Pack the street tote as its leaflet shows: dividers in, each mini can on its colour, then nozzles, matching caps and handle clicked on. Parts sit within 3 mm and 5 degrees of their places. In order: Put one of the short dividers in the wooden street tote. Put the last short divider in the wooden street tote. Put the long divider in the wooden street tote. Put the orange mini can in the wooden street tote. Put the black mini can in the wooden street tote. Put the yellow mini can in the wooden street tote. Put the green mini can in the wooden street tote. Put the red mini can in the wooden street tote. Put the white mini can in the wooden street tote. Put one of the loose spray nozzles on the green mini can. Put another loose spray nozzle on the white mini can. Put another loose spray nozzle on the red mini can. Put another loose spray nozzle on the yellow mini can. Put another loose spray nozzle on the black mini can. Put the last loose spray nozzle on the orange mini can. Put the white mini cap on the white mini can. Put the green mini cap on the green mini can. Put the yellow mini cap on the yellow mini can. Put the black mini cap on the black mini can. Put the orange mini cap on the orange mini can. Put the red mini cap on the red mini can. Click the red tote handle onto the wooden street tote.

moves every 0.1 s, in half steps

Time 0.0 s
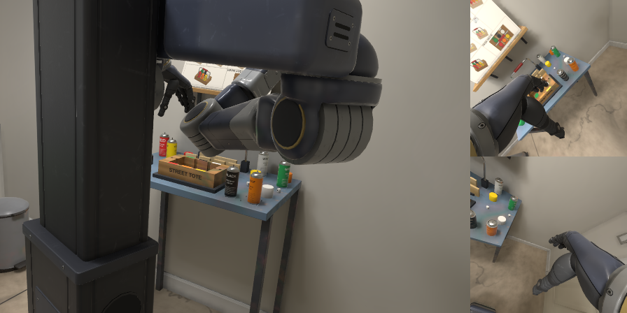C514 R549528483500600500565500576096t515488623i521606624m504606625r487607622l472604602e490528426 L461535512500600500435500424096t515512623i521394624m504394625r487393622l472396602e401546479

R500498497 L500498497
hold
Li501500500r500511501l500502501
Li502500500m501500500r500542494l502524507
Li502500500m502500500r502563467l506554496
Lr503551448l507561468
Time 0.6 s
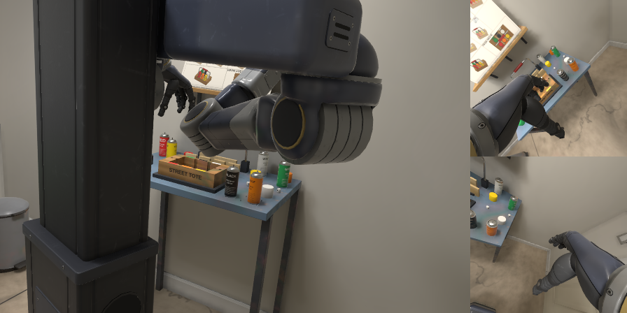C514 R549528483500600500565500576096t515488623i521606624m504606625r487607622l472604602e490528426 L461535512500600500435500424096t515512623i523395624m505394625r488437614l474423609e401546479

Ll505539455
Ll501511465
Ll500499484
Lr500500495l500499494
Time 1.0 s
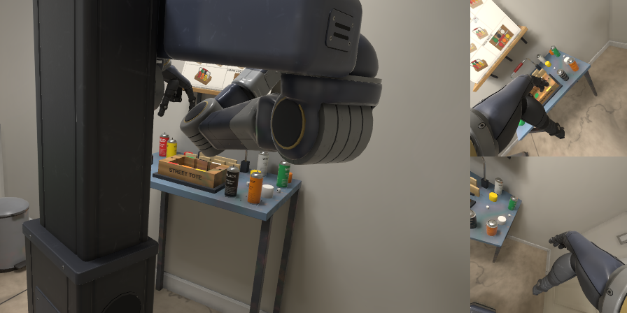C514 R549528483500600500565500576096t515488623i521606624m504606625r487607622l472604602e490528426 L461535512500600500435500424096t515512623i523394624m506394625r490460571l478461563e401546479

Ll501500497
Ri501500500r500489501l500498501 Lr500499497
Ri502500500m501500500r500458494l502476507
Ri502500500m502500500r502437467l506446496
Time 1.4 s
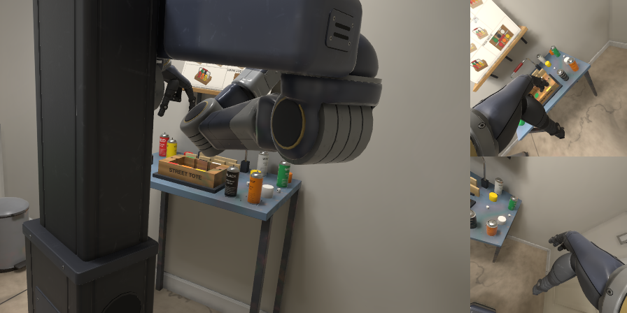C514 R549528483500600500565500576096t515488623i522605624m504606625r487590622l472598605e490528426 L461535512500600500435500424096t515512623i523394624m506394625r490460567l479461560e401546479

Rm502500500r503449447l507439468
Rr502476456l505461455
Rr501496479l501489465
Rl500501484
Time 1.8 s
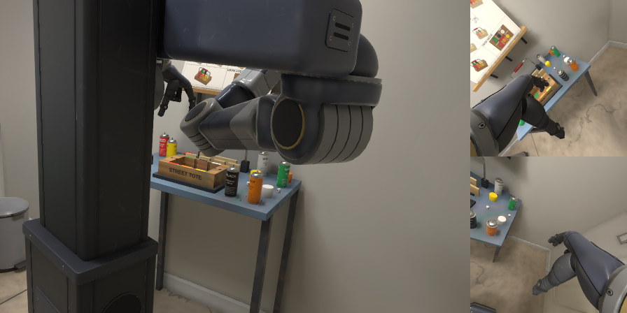C514 R549528483500600500565500576096t515488623i523606624m506606625r490539571l479538566e490528426 L461535512500600500435500424096t515512623i523394624m506394625r490460567l479461560e401546479

Rr500500498l500501494
Rr500501496l501500497
R503496497503500500500
R508492500506500500500r500500498e510504505
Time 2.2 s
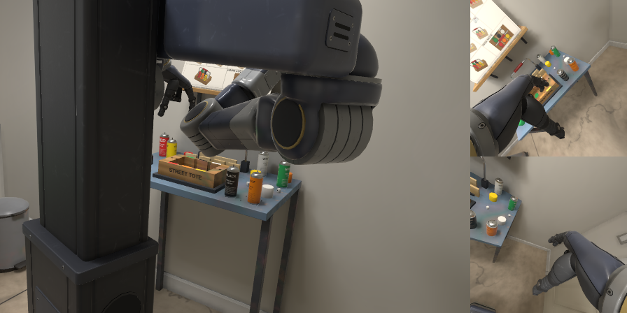C514 R549528483500600500565500576096t515488623i523606624m506606625r490540567l479539560e491528426 L461535512500600500435500424096t515512623i523394624m506394625r490460567l479461560e401546479

R513486502508500500500r500500499e517504509
R518482505510500502500e522506512
R521476508514500503500e526506514
R524470508517500501500e533508515
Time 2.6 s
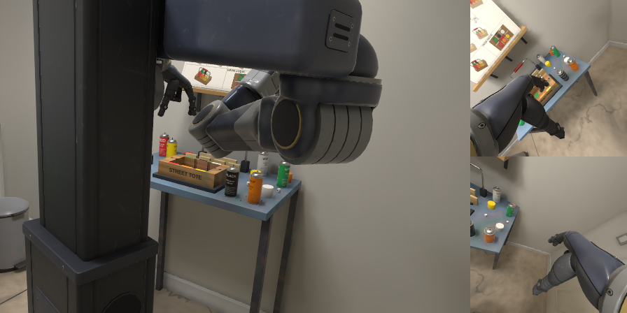C514 R553524485499600508565494576096t515488623i523606624m506606625r490540566l479539560e495529429 L461535512500600500435500424096t515512623i523394624m506394625r490460567l479461560e401546479

R528464507518498499500e543514517
R529460508521496499500e550510519
R532456508524496499500e555512517
R531452507526494498500e559514516
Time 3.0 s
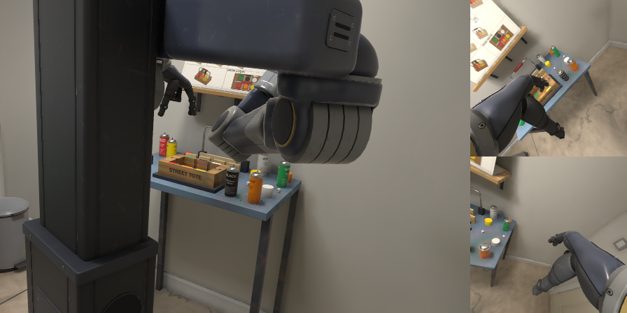C514 R560515488500597524563482575096t515488623i523606624m506606625r490540566l479539560e506532432 L461535512500600500435500424096t515512623i523394624m506394625r490460567l479461560e401546479

R530450502526492495500e565516513
R527450499524490494500e570516511
R524450497523488492500e578518507
R520450495523484489500e582516503
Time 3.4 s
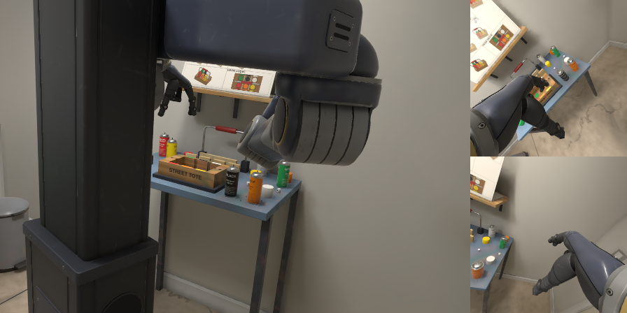C514 R565505490502592539558467575096t515488623i523606624m506606625r490540566l479539560e522535435 L461535512500600500435500424096t515512623i523394624m506394625r490460567l479461560e401546479

R519452491520484487500e588516497
R520454484518484484500e594516492
R523458475516486482500e600514483
R526462473515490481500e604514474
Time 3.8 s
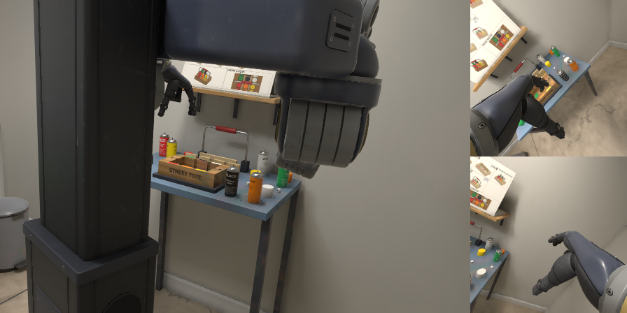C514 R570493487508584553542449575096t515488623i523606624m506606625r490540566l479539560e542538433 L461535512500600500435500424096t515512623i523394624m506394625r490460567l479461560e401546479

R528468468512494478500e604512465
R528478466508496479500e602508457
R528488466505498479500e599506448
R529498467501498477500e592506441
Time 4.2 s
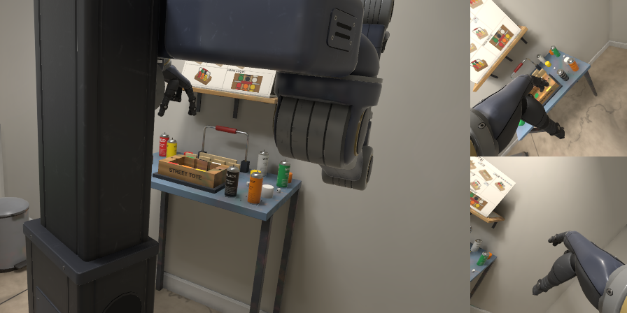C514 R577488481520578559530438573096t515488623i523606624m506606625r490540566l479539560e565540424 L461535512500600500435500424096t515512623i523394624m506394625r490460567l479461560e401546478

R529508467496498479500e590502432
R528520466494500481500e585500423
R527532464489500485500e576502418
R527544464485498487500e568500412
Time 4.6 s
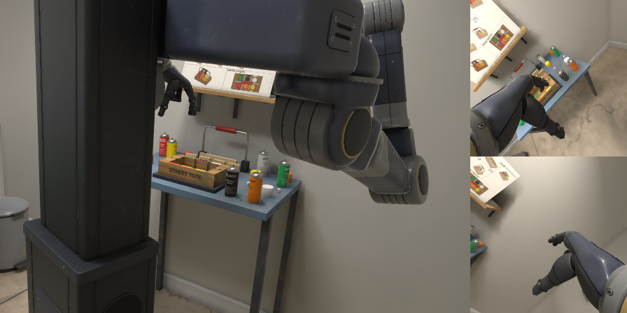C514 R584493474532578554521439576096t515488623i523606624m506606625r490540566l479539560e584541407 L461534512500600500435500424096t515512623i523394624m506394625r490460567l479461560e401546478

R525554463482498490500e560500409
R523564460480498497500e551500405
R523572457479498501500e541500404
R521576453477500502500e531500405
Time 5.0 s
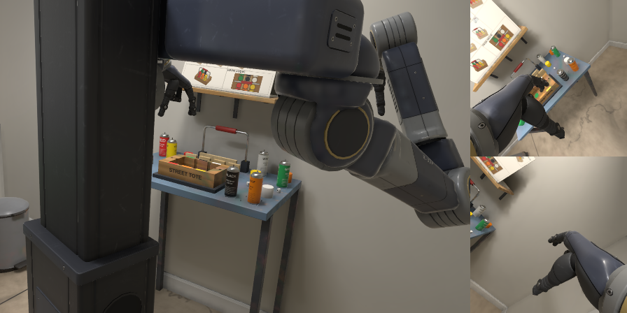C514 R589508466535584542517450585096t515488623i523606624m506606625r490540566l479539560e595541386 L461535512500600500435500424096t515512623i523394624m506394625r490460567l479461560e401546478

R519580450476500506500e524498406
R514580448477500511500e516498409
R509578445478502512500e508498413
R506576442478502515500e503496418
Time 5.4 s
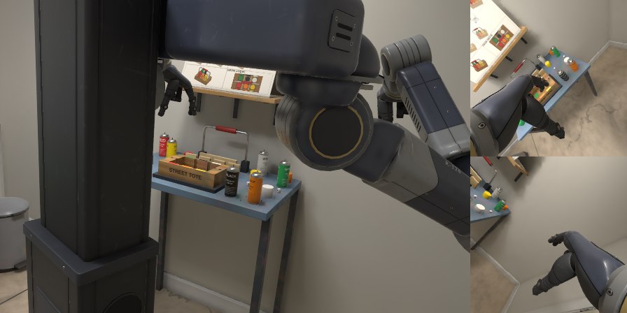C514 R592526454529592527520467592096t515488623i523606624m506606625r490540566l479539560e599540366 L461534512500600500435500424096t515512623i523394624m506394625r490460567l479461560e401546478

R503574442480502516500e497500421
R500568445481504518500e494496429
R495562447484504518500e491492435
R493554452485504517500e489498444
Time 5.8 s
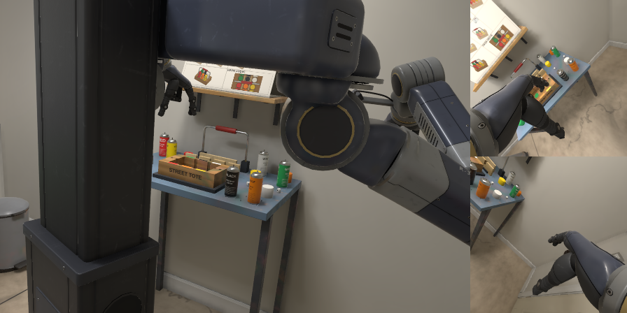C514 R592542442517598513526483595096t515488623i523606624m506606625r490540566l479539560e598540349 L461534512500600500435500424096t515512623i523394624m506394625r490460567l479461560e401546478

R492548453485504517500e489496450
R490542457488504517500e487496457
R490534463491504514500e487498463
R491526470493504512500e490498471
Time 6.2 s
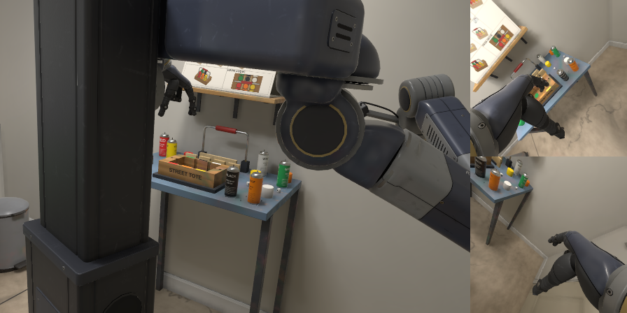C514 R589552432506600504530495595096t515488623i523606624m506606625r490540566l479539560e594540339 L461534512500600500435500424096t515512623i523394624m506394625r490460567l479461560e401546478

R491520476494502508500e492496477
R492514483496502507500e495500486
R495508489e496500493
R499504493
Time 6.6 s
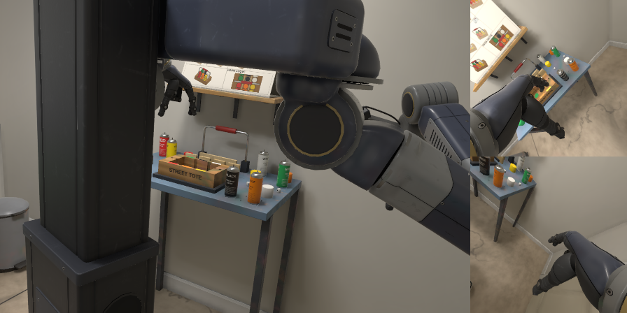C514 R588555428500600500532500595096t515488623i523606624m506606625r490540566l479539560e593540335 L461534512500600500435500424096t515512623i523394624m506394625r490460567l479461560e401546478

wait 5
R497498497
hold
hold
hold
L497500497
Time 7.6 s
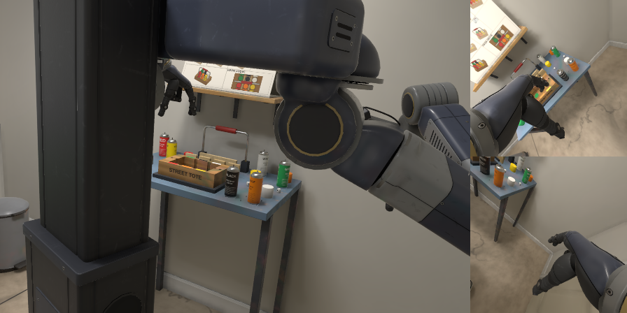C514 R588555428500600500532500595096t515488623i523606624m506606625r490540566l479539560e593540334 L461534512500600500435500424096t515512623i523394624m506394625r490460567l479461560e401546478

L494508497501500501500
L489520500501498504500e488508481
L482534501500498506500e476512465
L475546499501498507500e475518452
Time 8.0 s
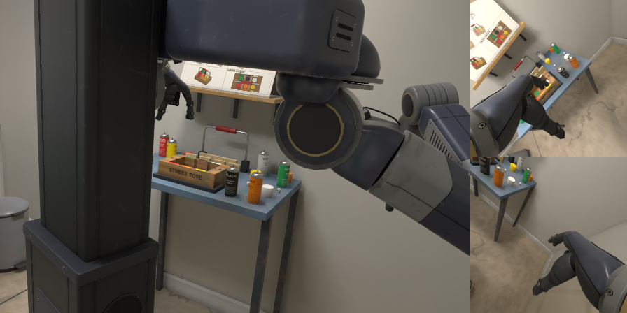C514 R588555428500600500532500595096t515488623i523606624m506606625r490540566l479539560e593540334 L459539512497600500436498424096t515512623i523394624m506394625r490460567l479461560e398547474

L470556495503498509500e474524440
L471566489503498509500e474528428
L471572483503500509500e476530419
L474572478504502507500e483530412
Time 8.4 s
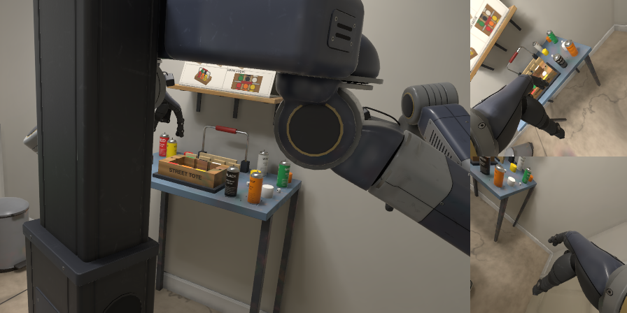C514 R587555428500600500532500595096t515488623i523606624m506606625r490540566l479539560e593540334 L452554510490600501437495423096t515512623i523394624m506394625r490460567l479461560e393553458

L481570471504504504500e490530408
L490564469507506502500e500530407
L500556467508506500500e509530410
L510546466509508497500e515528417
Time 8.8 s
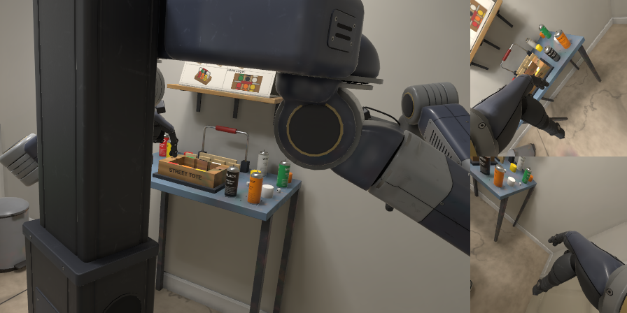C514 R587555428500600500532500595096t515488623i523606624m506606625r490540566l479539560e593540334 L450568504489599506434497425096t515512623i523394624m506394625r490460567l479461560e392560438

L517534471511508495500e522526424
L521524475513508493500e526522432
L523514481513506493500
L522506485511504495500
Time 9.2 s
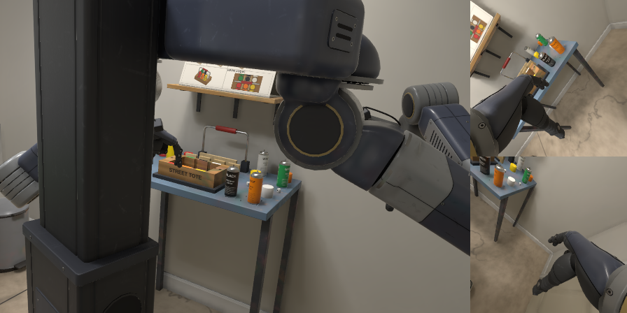C514 R588555428500600500532500595096t515488623i523606624m506606625r490540566l479539560e593540335 L454574499493598516430507429096t515512623i523394624m506394625r490460567l479461560e398566422

L517502489509504495500
L513500493507504496500
L507498496
L501498499501500499500
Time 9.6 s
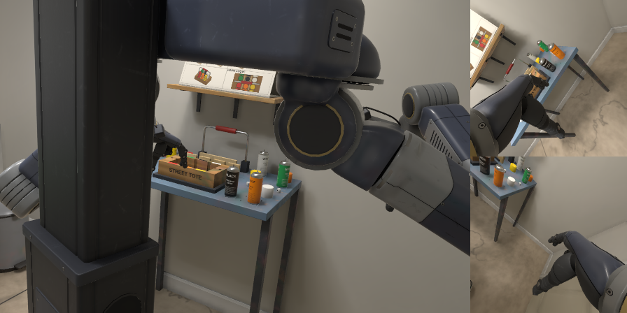C514 R588555428500600500532500595096t515488623i523606624m506606625r490540566l479539560e593540335 L458574498496598522428512432096t515512623i523394624m506394625r490460567l479461560e401567418

hold
hold
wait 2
L497500497
L496498496
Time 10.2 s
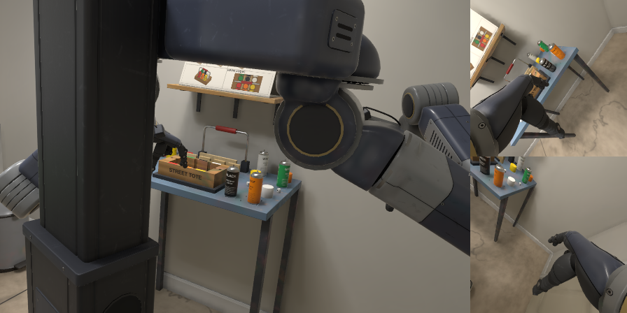C514 R588555428500600500532500595096t515488623i523606624m506606625r490540566l479539560e593540334 L458574498497598522428513431096t515512623i523394624m506394625r490460567l479461560e401568418

hold
hold
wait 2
L501502499500500497500
L504504499499500496500
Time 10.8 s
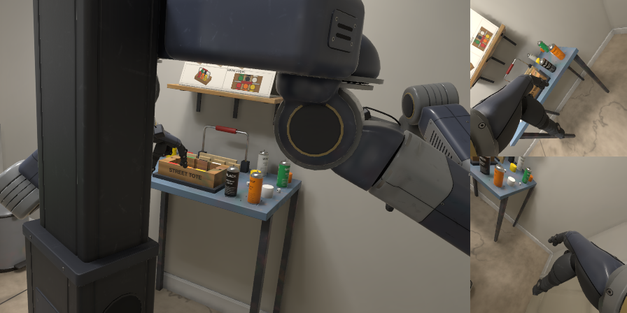C514 R588555428500600500532500595096t515488623i523606624m506606625r490540566l479539560e593540334 L458574498498598522429514431096t515512623i523394624m506394625r490460567l479461560e401568417

L509506497497498494500e516512496
L513508496496498490500e524518494
L517510495493498487500e526520492
L524510497493498484500e530520494
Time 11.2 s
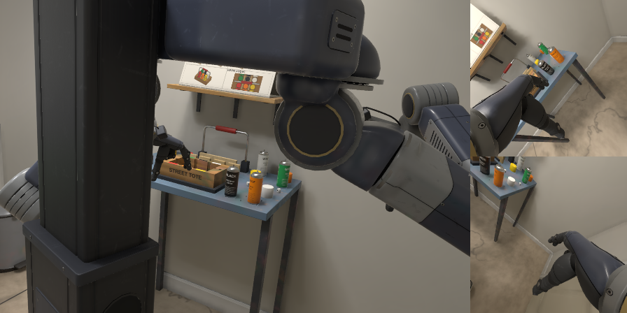C514 R588555428500600500532500595096t515488623i523606624m506606625r490540566l479539560e593540335 L462576497505598518431516430096t515512623i523394624m506394625r490460567l479461560e406571416

L528510498494498481500e537524493
L534508498494498481500e544526494
L541506500494498479500e550528497
L547502503494498476500e555528498
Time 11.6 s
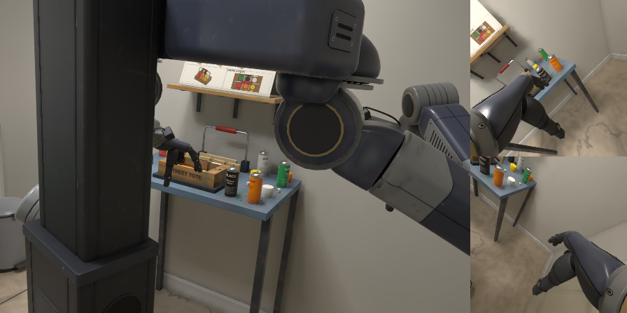C514 R588555428500600500532500595096t515488623i523606624m506606625r490540566l479539560e593540335 L471578497520597513435523428096t515512623i523394624m506394625r490460567l479461560e415576414

L554496507494498473500e561530503
L559488510497500470500e566528509
L563482515500500470500e570528514
L564472519501502472500e573526522
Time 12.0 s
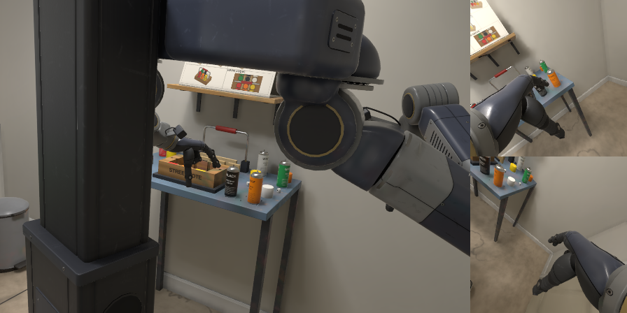C514 R588555428500600500532500595096t515488623i523606624m506606625r490540566l479539560e593540334 L486575500541591511442535427096t515512623i523394624m506394625r490460567l479461560e430583416

L567460525502502470500e574522532
L568448529507504469500e575518539
L567438533511504471500e573512546
L565424535512506472500
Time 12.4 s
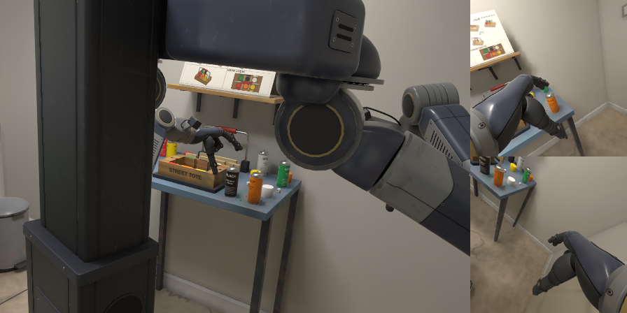C514 R588555428500600500532500595096t515488623i523606624m506606625r490540566l479539560e593540334 L502562507560579514449552431096t515512623i523394624m506394625r490460567l479461560e446587425

L566412521509510472500
L566402504509516472500e550496565
L560396496512518475500e533492570
L549396487512518481500e524488576
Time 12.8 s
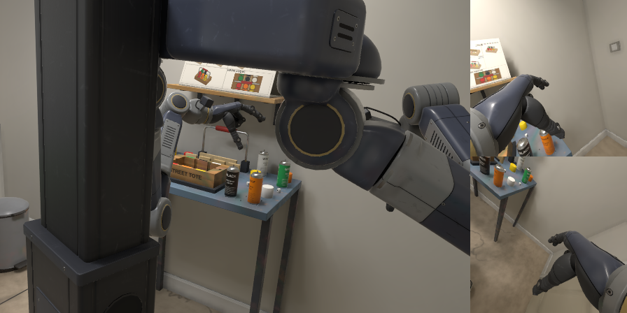C514 R588555428500600500532500595096t515488623i523606624m506606625r490540566l479539560e593540334 L517540509576564512453566442096t515512623i523394624m506394625r490460567l479461560e459586440

L542404477510520485500e517486577
L536414474513520491500e507482578
L532424470513520496500e497478579
L527436467513518502500e488472577
